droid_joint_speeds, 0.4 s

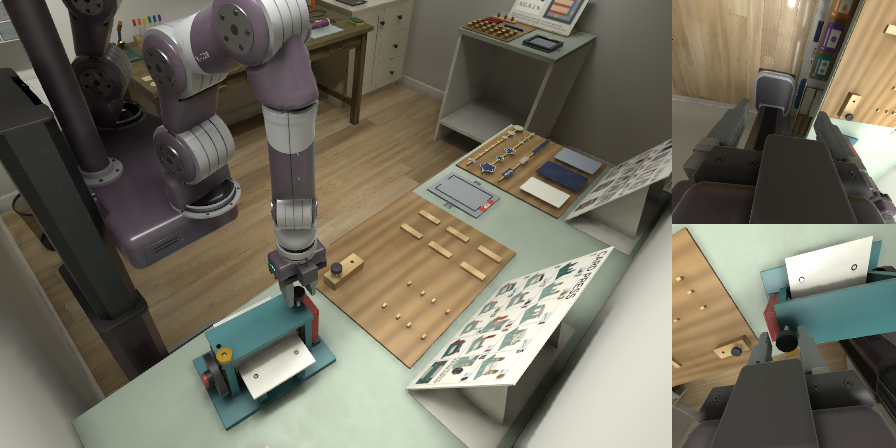R joints 77 9 40 130 55 1 -31, 114 -395 1029, 2 0 -100, -98 19 -2, 39. L joints -33 12 43 72 0 53 33, 413 -42 1147, 0 0 -100, 0 -100 0, 94. Torso joints 864. Base. Camera -198 -769 1679, 53 49 -69, 71 -70 5

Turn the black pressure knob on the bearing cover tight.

[0.00, -0.04, 0.06, -0.04, -1.04, 0.02, -0.92, 0.58, 0.00, 0.00, 0.00, 0.00, 0.00, 0.00, 0.00, 0.00, 0.000, 0.000, 0.000, 0.000]
